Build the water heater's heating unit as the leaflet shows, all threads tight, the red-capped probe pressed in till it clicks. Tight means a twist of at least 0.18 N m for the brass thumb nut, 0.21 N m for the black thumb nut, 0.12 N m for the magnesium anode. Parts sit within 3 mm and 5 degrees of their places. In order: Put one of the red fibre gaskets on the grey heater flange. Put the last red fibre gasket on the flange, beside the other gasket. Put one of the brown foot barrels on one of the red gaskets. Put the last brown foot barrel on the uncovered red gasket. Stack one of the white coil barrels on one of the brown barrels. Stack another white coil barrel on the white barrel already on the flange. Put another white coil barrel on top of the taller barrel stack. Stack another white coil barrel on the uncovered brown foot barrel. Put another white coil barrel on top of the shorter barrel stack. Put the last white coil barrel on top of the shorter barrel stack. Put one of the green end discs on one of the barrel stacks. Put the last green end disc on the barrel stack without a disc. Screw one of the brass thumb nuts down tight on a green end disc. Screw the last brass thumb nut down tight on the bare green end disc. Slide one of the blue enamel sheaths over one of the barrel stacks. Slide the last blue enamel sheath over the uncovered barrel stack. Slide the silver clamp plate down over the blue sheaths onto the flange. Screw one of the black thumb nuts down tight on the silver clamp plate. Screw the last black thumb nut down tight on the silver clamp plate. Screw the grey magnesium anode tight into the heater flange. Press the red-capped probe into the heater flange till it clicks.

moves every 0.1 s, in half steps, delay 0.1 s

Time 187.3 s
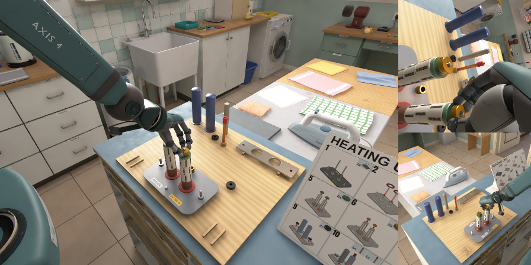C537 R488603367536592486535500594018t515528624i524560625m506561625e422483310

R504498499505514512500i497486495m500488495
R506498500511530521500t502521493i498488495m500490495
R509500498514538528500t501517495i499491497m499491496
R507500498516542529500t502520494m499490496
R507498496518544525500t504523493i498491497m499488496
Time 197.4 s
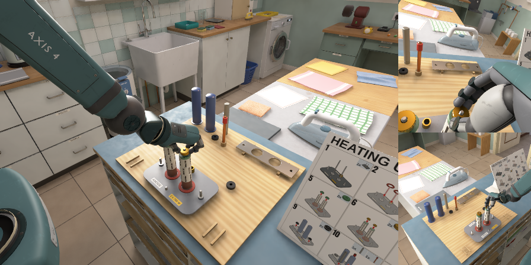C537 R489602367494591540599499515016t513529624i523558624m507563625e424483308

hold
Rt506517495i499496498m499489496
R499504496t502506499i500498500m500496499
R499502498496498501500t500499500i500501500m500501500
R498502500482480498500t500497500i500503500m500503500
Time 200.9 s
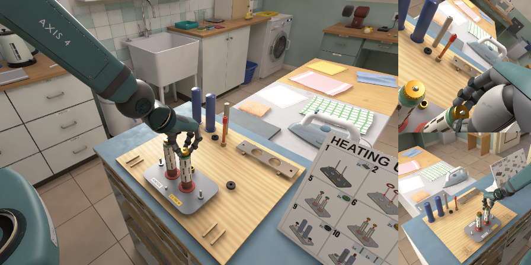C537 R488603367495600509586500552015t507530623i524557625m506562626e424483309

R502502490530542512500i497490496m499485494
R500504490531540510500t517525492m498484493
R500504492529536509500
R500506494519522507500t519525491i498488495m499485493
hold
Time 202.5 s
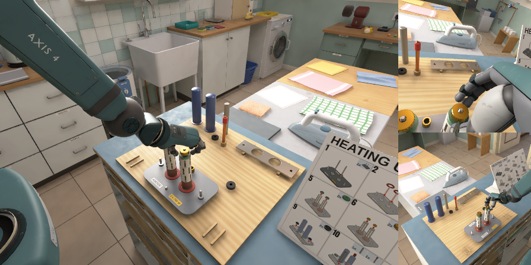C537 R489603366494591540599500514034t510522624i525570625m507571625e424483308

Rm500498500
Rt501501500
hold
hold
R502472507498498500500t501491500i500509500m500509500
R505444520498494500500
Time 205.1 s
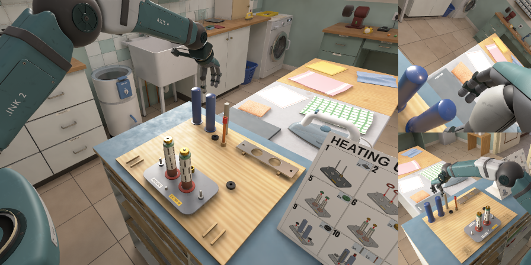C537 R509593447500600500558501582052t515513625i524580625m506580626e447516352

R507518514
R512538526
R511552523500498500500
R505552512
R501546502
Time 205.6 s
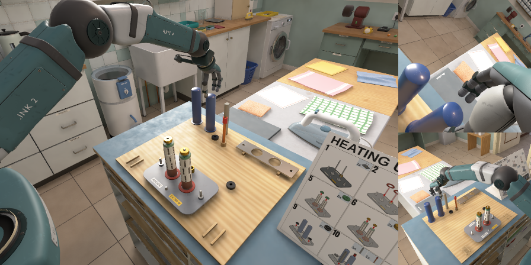C537 R511601451500600499557501582052t515513625i524580625m506580626e449522355

R500538498
R500522498
R500508498
R500500500
Rt500505500i500495500m500495500
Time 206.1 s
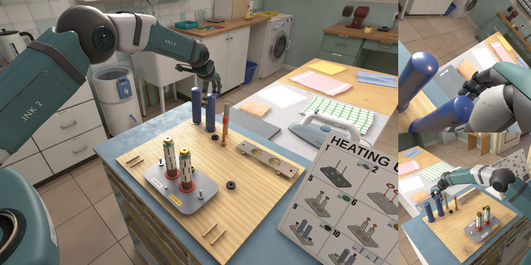C537 R511607451500600500557500582052t515513625i524580625m506580626e450525357

hold
Rt500505500i500495500m500495500
Rt500505500i500495500m500495500
Ri500495500m500495500
Rt500499500i500495500m500495500
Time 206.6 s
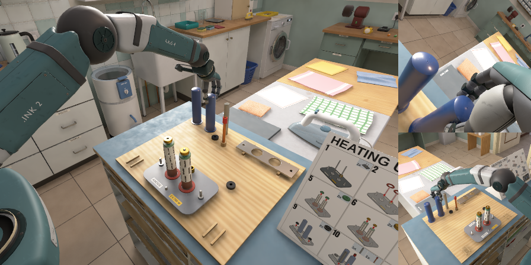C537 R511607451500600500557500582039t515519625i524573625m506573626e450525357

Rt500499500i500499500m500494500
Rt500506499i500498499m500498499
Rt501515497i499496499m500497498
Rt501521495i499492498m500494497
Rt501515497i499493499m500494498
Rm500493498
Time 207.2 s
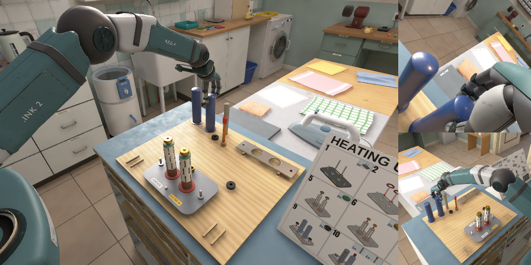C537 R511607451500600500557500582035t515521624i524571625m506571625e450525357

Ri499492498
Rt501515497
hold
R500496500t501516497m500492498
R500480500i499492499
R499460496t501517496
R496444474500502500500t501519496i499490498m499491497
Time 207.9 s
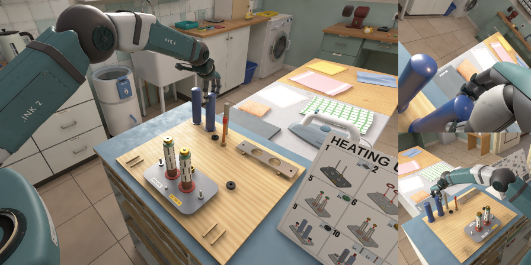C537 R511605451500600500557500582035t515521624i524571625m507571625e449525357

R492436449500504500500t502520495
R489434427500506500500
R488434415500506500500m500490497
R488438408500508500500
R486442406500508500500
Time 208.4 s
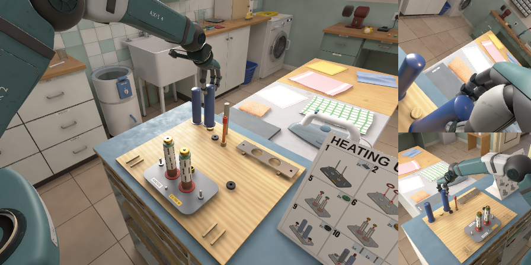C537 R508589435500600500561499579034t515522624i524571625m506571625e444508346

R487444404498508501500
R488448400498508501500
R486450400498510501500
R486454398500510500500
R486456398500512500500
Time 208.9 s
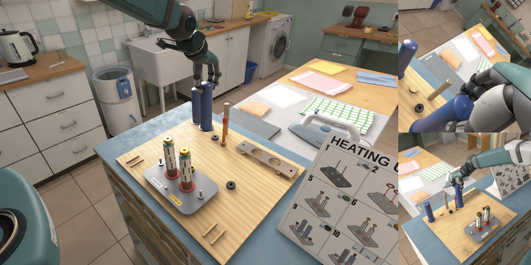C537 R504576410500600501567500574034t516522624i524571625m506571625e434491327

R489458396498512501500
R489458396498512501500
R489460396498514501500
R487460396500514502500
R488460400500516500500
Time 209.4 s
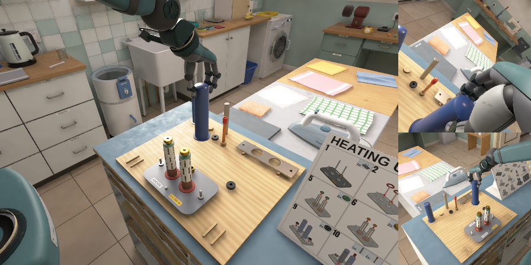C537 R501566383500600500575500566034t516522624i524571625m506571625e421483308

R490466415498514500500
R495476437498510501500
R500486465
hold
hold
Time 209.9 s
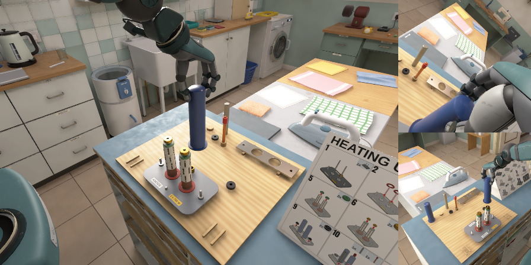C537 R498560367500600500581500559034t516522624i524571625m506571625e409481297

R500498498
R498500500500500502500
R486502507496500509500
R474508512492498516500
R480520516489498518500
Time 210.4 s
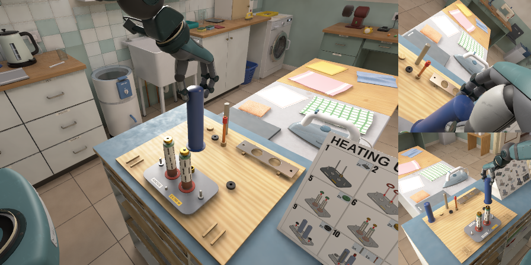C537 R497560368496600498581505559034t516522624i524571625m506571625e410481298

R493530513490500514500
R500532508
R501524504499500504500
R496512499
R495506497500500500500
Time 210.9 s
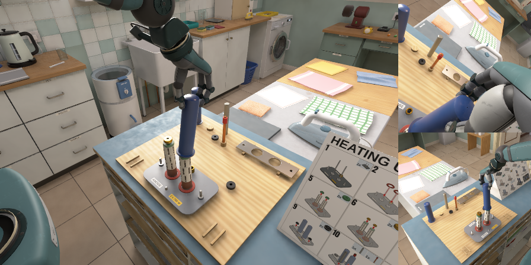C537 R494567370487599493579515559034t516522624i524571625m506571626e415481302

R495502497
R495500497500500498500
R495498497
R497498497503500497500
R497498497
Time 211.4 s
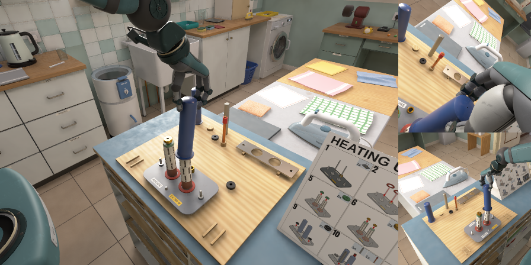C537 R493568369488599493580514559034t516522624i524571625m506571626e414481301

R495500495503500497500
R495500497
R495500497503500497500i498489497
R497500497
R497498497501500496500
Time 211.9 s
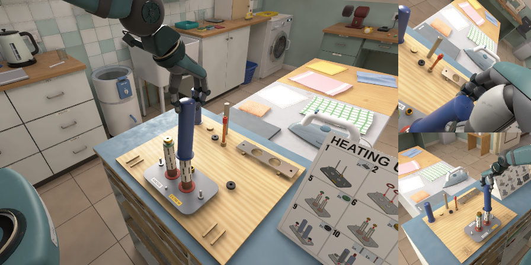C537 R492569368491600496580510559034t516521624i524571625m506571625e412481300

R495498497501498496500
R495498497503500497500
R495498497
R497498497502500499500
R497500497503498497500t501519496
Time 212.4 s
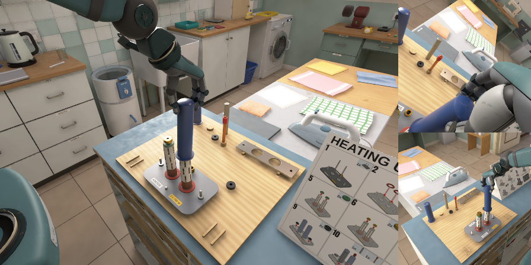C537 R491569368493600498580507560034t516521624i524571625m506571625e410481298

R495500495
R495498495503500497500
R495498497503500497500
R495500497503500497500
hold
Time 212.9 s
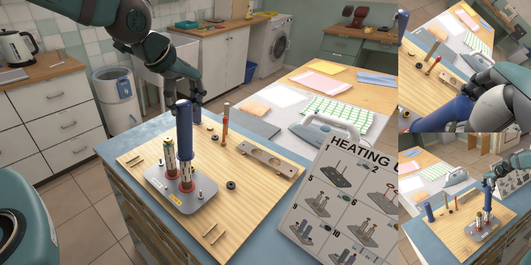C537 R490569367497600500580503560034t515521624i524570625m506570625e408481296

R497498497503500497500
R495500497
R495504497
R499506498500500498500
R500504500
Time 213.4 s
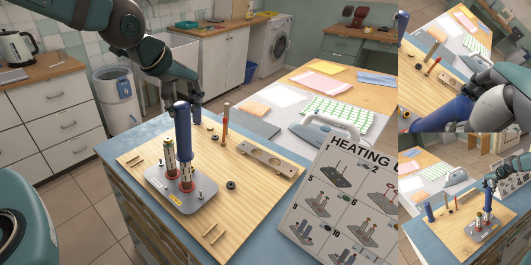C537 R489570366499600501580500560034t515521624i524570625m506570625e406481295

hold
hold
hold
R500520500
R499542498
R500556500
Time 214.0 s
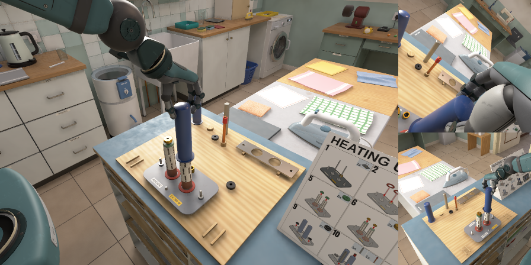C537 R489572366499600502580500560034t515521624i524570625m506570625e407481296

R500554500
R500548500
R500540500
R500522500
hold
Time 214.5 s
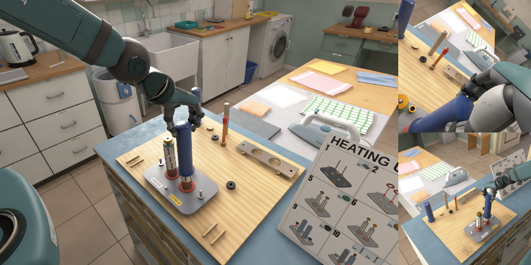C537 R489585366499600502580500560034t515521624i524570625m506570625e413481300

hold
hold
R500522500
R500548500
R500560500
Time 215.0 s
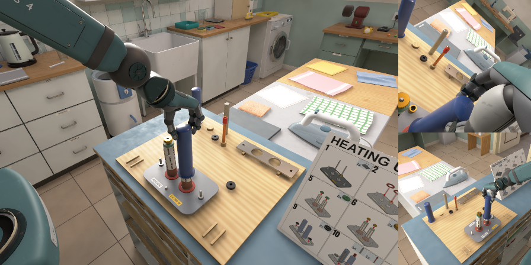C537 R489588366499600502580499560034t515521624i524570625m506570625e414481302

R500558500
R499546498
R500530498
R500514500
hold
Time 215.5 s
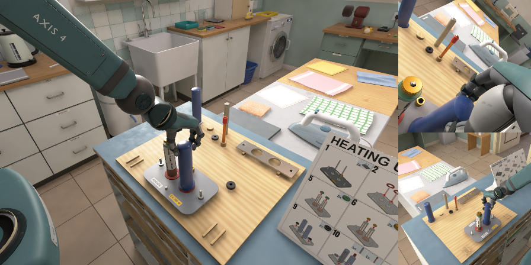C537 R489601366499600502580500560034t516521624i524570625m506570625e423483308

hold
Rt500515497i499492499m500493498
R500502498t500505499i500497499m500498499
Rt500499500i500501500m500501500
Rt500497500i500503500m500503500
R500500500t500495500i500505500m500505500
Rt499493500i500508500m500509500
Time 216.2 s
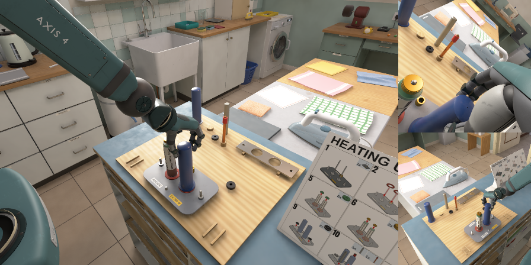C537 R489602366499600502580500560040t516518625i524573625m506572626e423483309

Rt499496500i499507500m500507500
Ri500503500m500503500
hold
Rt500501500
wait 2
R500468502
R498436508500498500500t500499500i500501500m500501500
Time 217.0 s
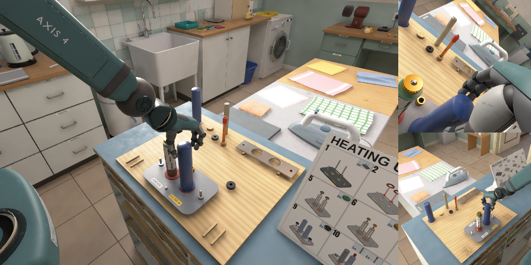C537 R489602366499600502580500560050t515514625i524580625m506579626e423483309

R496424534500492498500
R494436565500486500500
R500458593500482500500
R504480606500482500500
R505490611500482500500
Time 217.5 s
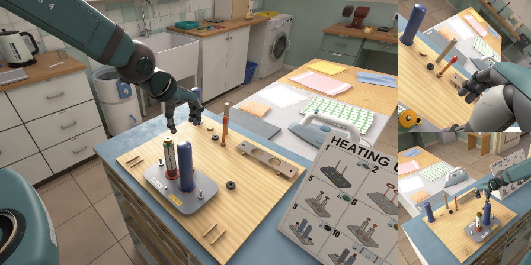C537 R489587378500600501574499567052t515514625i524580625m506580626e418482306

R505494613500484500500
R504498614500484500500
R504502614500486500500
R507506613500486498500
R507510613502488499500
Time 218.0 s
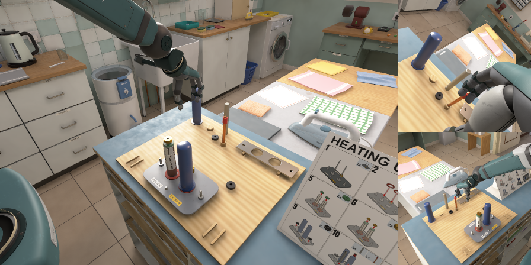C537 R491585407499600500563501577052t515514625i524580625m506580626e428488322

R507512613502488499500
R507514613500490498500
R505516611500490500500
R507518611500490498500
R508518609502490499500
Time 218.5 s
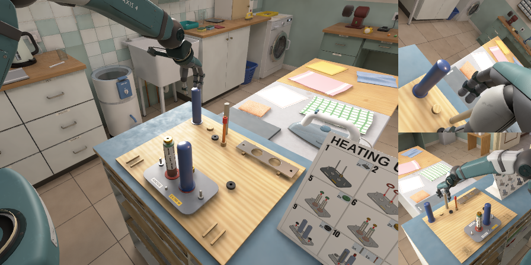C537 R493588436499600499555501584052t515514625i524580625m506580626e436501342

R507520605502492499500
R507518588502494499500
R504514565502496499500
R503506536
hold
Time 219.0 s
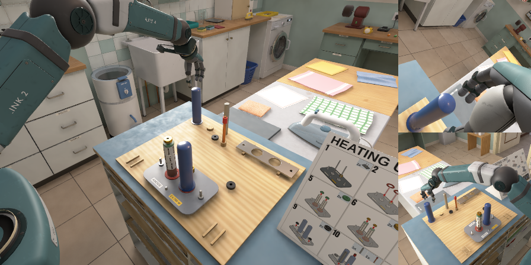C537 R494593460500600500549500587052t515514625i524580625m506580626e442519358

R500500500500500500500
hold
hold
R504518516
R507538529
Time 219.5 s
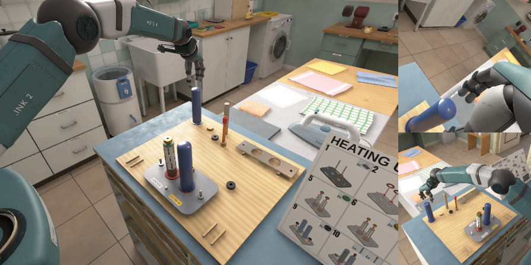C537 R495593462500600500549500587052t515514625i524580625m506580626e442521359

R506552524
R503552513
R501546502
R500540500
R500524500
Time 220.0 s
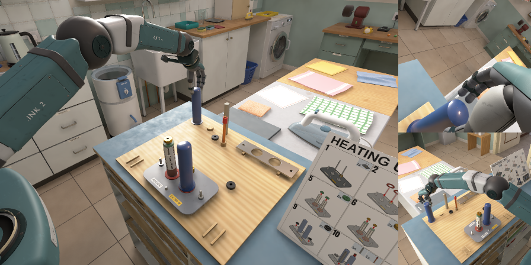C537 R496604466500600500548500587052t515514625i524580625m506580626e444531364

hold
hold
Rt500505500i500495500m500495500
hold
Rt500505500i500495500m500495500
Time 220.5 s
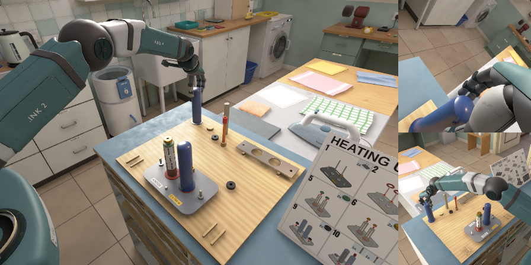C537 R496607466500600500548500587050t515514625i524579625m506579626e444532364

R500500500t500504500i500495500m500495500
Rt500504500i500495500m500495500
Rt500504500i500495500m500494500
Rt500499500i500495500m500499500
Rt500505499i499498500m500498499
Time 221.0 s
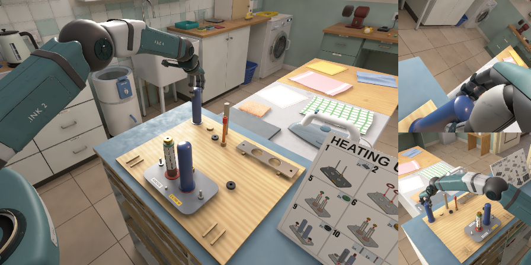C537 R496607466500600500548500587037t515519625i524571626m506571626e444532364

Rt501513498i499496499m500495498
Rt502521495i499493498m500491497
Rt502521495i499491498m500491497
Rt502521495i499490498m500489497
Rt501520495
hold
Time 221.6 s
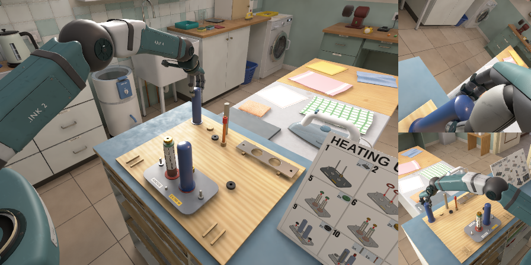C537 R496607466500600500548500587034t515522624i524571625m506571625e444532364

hold
R500480500
R499460496
R496442474
R494436449500502500500
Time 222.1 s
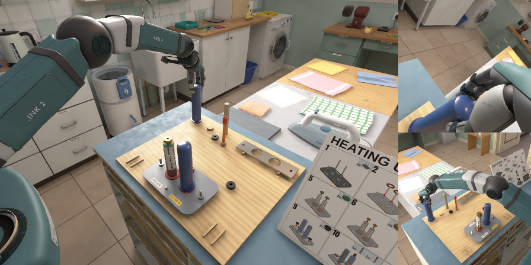C537 R496603465500600500548500587034t515522624i525571625m506571626e444530363

R491434428500504500500
R488436415500504500500
R486440408500506500500
R486442406500506500500
R487444402498506501500
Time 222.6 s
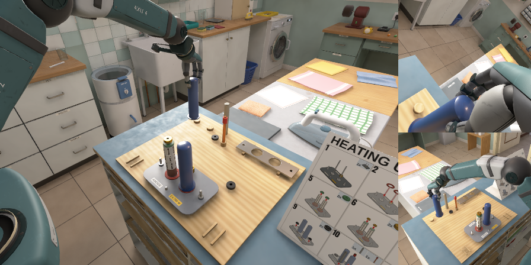C537 R493587445500600501552499585034t515522624i525571625m506571626e438507349

R487448402498508501500
R488452400498508501500
R488454400498508500500
R488456398498508500500
R488456398498510501500
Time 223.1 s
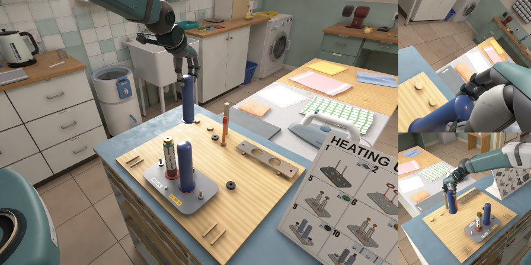C537 R489574420500600501557499582034t515522624i525571625m506571626e429490328

R488456398498512501500
R491458397500512502500
R491458397498512500500
R494460402498512500500
R496466417498510500500t503520495
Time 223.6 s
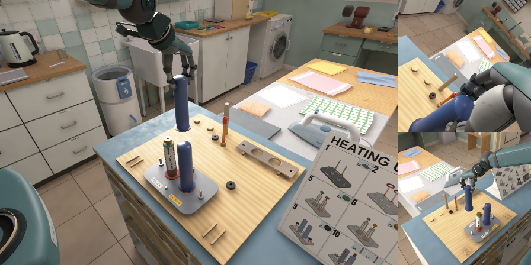C537 R486564393500600501566499576034t515522624i525571625m506571626e417482307

R497474437498508501500
R500486467498506501500
R503494488
hold
hold
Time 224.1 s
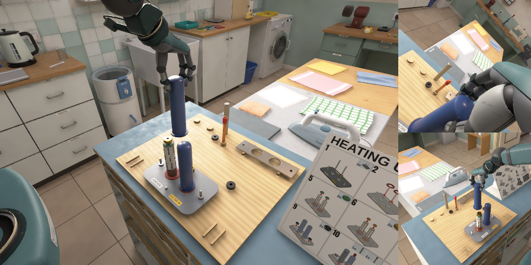C537 R485560382500600500570500572034t516521624i525571626m506571626e409481298

hold
hold
R483502504492496506500
R469508509486494513500
R472518512486494515500
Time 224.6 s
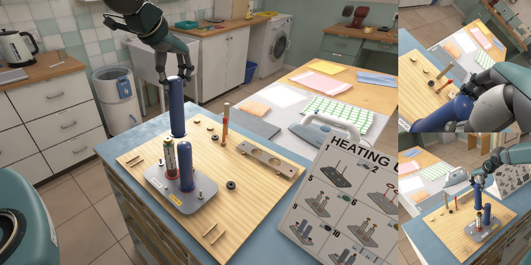C537 R483560383497600496568505573034t516521624i525571626m506571626e410481299

R486528513489496512500
R496530509492498506500
R501524504497500503500
R498514500
R497506497t500520495i498489497
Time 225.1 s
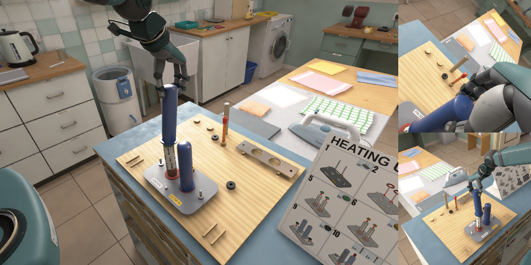C537 R480567384490599489566515574034t516521624i525571626m506571626e414481304

R495500495
R495500495
R495500495502500499500
R497500495
R497498495503500497500
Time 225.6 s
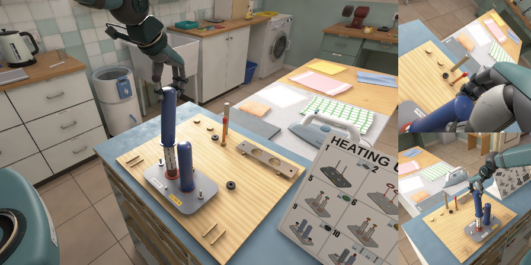C537 R479568383491599490566514574034t515521624i524570625m506571626e413481303

R497500495
R497500497503500497500
R497500497
R495500495502500499500
R495498495503500497500
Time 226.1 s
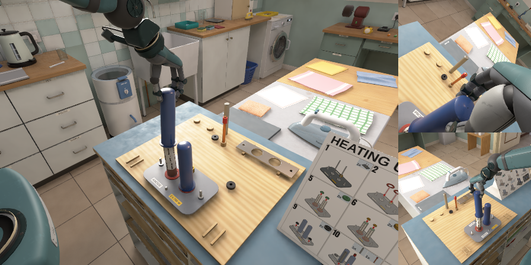C537 R478568383493599492566511574034t515521624i524570625m506571626e411481301

R497498495503500497500
R497498497502500499500
R497500497502500499500
R495498495503500497500
R495498495503500497500
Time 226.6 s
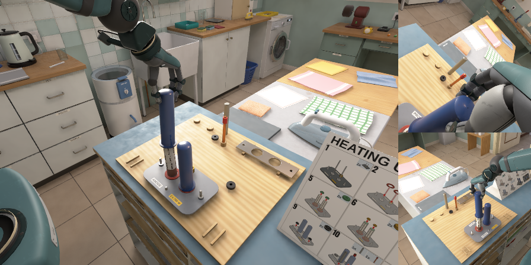C537 R478569382495600495566507574034t515521624i524570625m506571626e410481299

R495498495503500497500t503520495i498490498
R497500497
R497500497502500499500
R497498495503500497500
R495498495503500497500
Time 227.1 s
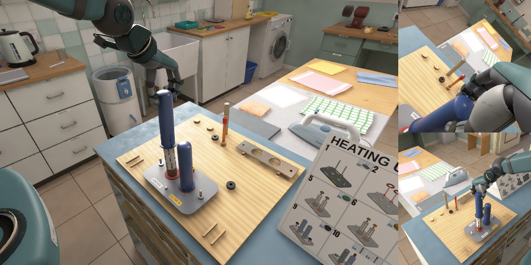C537 R477569381497600498566503575035t516521624i524571626m506571626e408481297

R495498495503500497500
R497500497
R497504497502500499500
R499508498
hold
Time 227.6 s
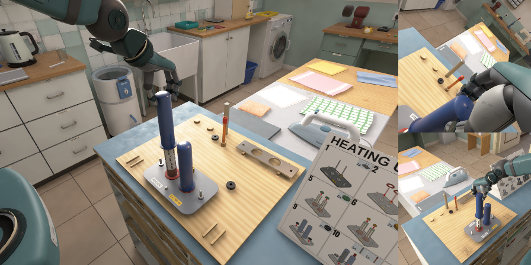C537 R476570380500600500566500575035t516521624i524571626m506571626e406481295

Rt500520495
hold
hold
R499520498
R499542498
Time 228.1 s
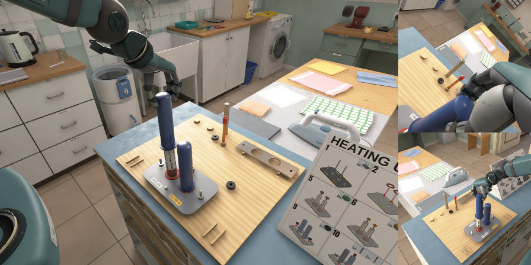C537 R476570380500600500566500575034t515521624i524571626m506571626e407481295

R500554500
R500554500
R500550500
R500540500
R500522500
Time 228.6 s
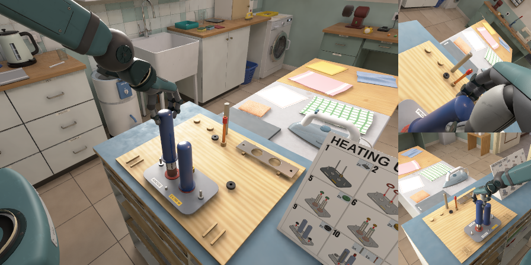C537 R476584380500600500566500575034t515521624i524571626m506571626e411481301

hold
R499504498500500500500
hold
hold
R500500500
R500496500
